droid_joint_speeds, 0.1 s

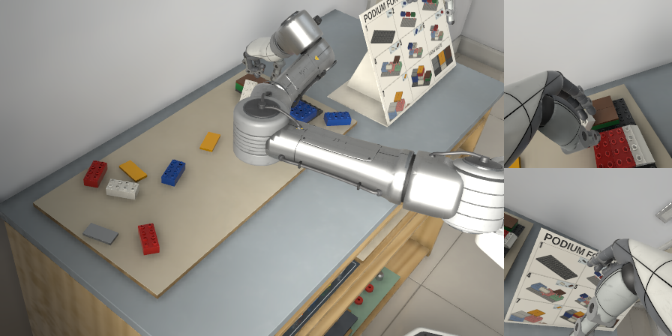R joints 83 61 -41 101 -109 99 -128, 610 -177 299, 0 0 -100, 100 0 0, 104, tips 9 -10 133, 25 112 135, 7 113 135, -11 113 131. L joints 73 50 -69 97 48 -74 100, 782 161 103, 11 -26 -96, -90 -44 1, 26, tips 15 -29 134, 25 -72 135, 7 -72 135, -11 -43 71. Torso joints 579. Base. Camera -295 985 979, 60 -45 -66, -54 -84 9

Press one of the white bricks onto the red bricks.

[0.01, 0.00, 0.00, -0.01, 0.00, 0.00, -0.01, 0.00, 0.000, 0.000, 0.000, 0.000, 0.000, 0.000, 0.000, 0.000, 0.000, 0.000, 0.000, 0.000, -0.47, 0.29, 0.27, 0.26, -0.44, 0.43, 0.82, 0.57, 0.000, 0.019, 0.004, 0.000, -0.014, 0.000, 0.000, -0.016, 0.000, 0.000, 0.000, 0.000, -0.005, 0.000, 0.000, 0.00]
